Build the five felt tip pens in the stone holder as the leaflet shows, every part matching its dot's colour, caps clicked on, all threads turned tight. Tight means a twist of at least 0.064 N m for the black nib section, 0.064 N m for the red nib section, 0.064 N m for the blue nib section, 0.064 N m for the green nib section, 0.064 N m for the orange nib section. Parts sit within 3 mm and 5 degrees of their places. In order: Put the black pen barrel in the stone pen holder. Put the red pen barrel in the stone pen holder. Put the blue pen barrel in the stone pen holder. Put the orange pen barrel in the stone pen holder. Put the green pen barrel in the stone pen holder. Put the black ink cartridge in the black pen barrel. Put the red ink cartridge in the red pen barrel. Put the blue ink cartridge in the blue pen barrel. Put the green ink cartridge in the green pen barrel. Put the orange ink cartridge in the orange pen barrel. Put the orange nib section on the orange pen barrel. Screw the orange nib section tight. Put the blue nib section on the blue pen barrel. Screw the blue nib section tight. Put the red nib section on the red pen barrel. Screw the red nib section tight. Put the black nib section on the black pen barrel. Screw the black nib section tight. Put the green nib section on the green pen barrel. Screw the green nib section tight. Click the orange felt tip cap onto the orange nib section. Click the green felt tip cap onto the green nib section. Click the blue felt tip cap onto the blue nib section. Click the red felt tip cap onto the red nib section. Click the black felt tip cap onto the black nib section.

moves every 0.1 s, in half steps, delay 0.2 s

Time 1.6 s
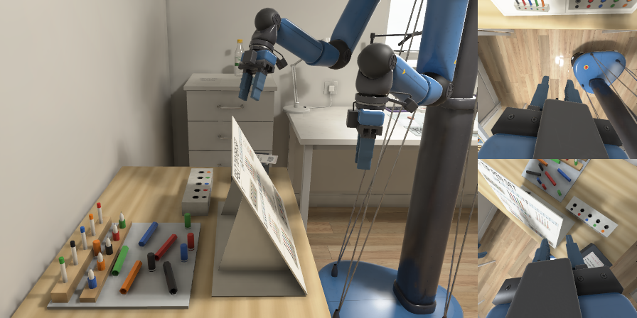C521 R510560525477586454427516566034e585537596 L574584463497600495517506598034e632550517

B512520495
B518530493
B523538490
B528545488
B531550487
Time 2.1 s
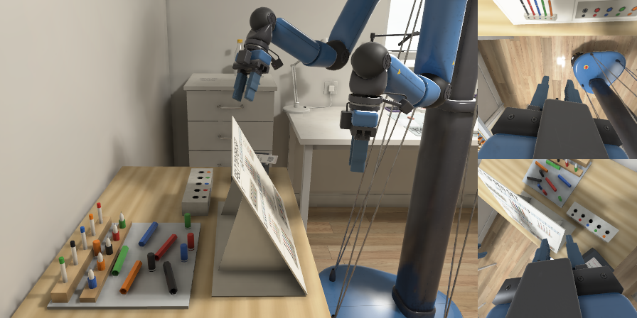C521 R502559516475586454429516568034e578537584 L565584452496600494520506598034e624550505

L498502499 B533553486
B533553486
B533553486
B531551486
B529547487
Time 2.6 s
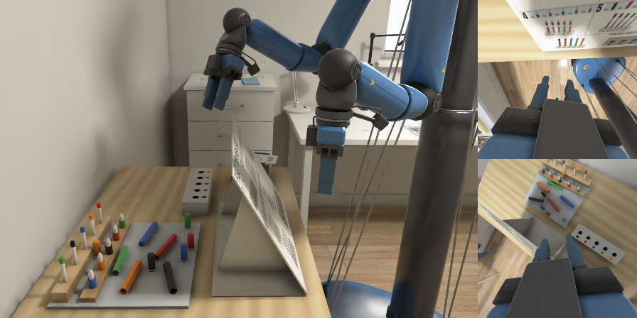C521 R484560495474586456432516572034e566537563 L544585429496600495524506597034e608550482

B525541489
B521533491
B515525494
B509515496
hold
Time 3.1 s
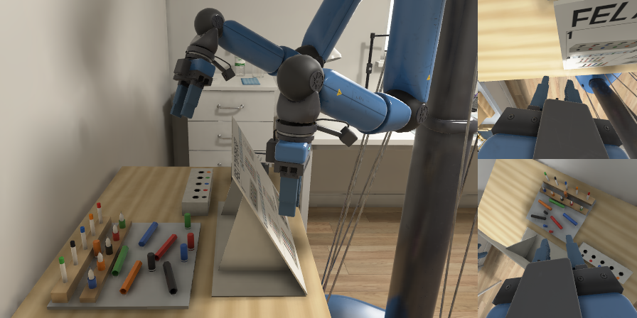C521 R468560478472586458435516574034e552536542 L524585409497600496528505596034e590550459

hold
hold
hold
hold
hold
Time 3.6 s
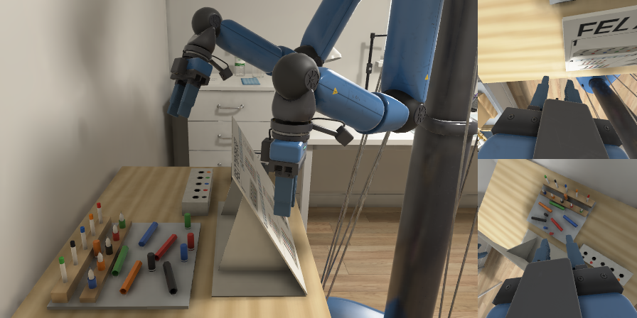C521 R467559478471586457435516575034e550537539 L523584409496600495529506596034e587550455

hold
hold
hold
L500498500
R497506497498496504500 L490504487498504499500
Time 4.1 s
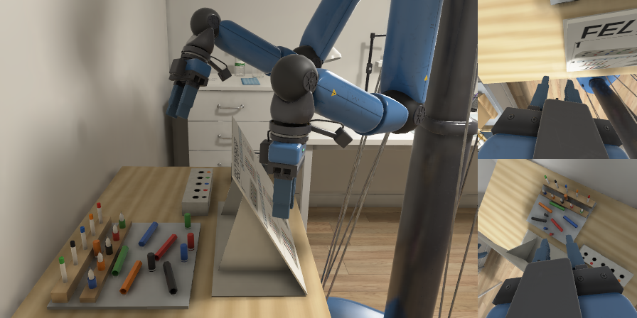C521 R467560477472586457435516575034e549537538 L523585408496600495529506596034e587550455

R491516490494492508500 L476510470499510497500
R487528486491486511500 L458516451497518497500
R482534481489482515500 L443520434493524495500
R479542478487478520500 L433522428494528493500
R478548475483474523500 L428524430495532491500
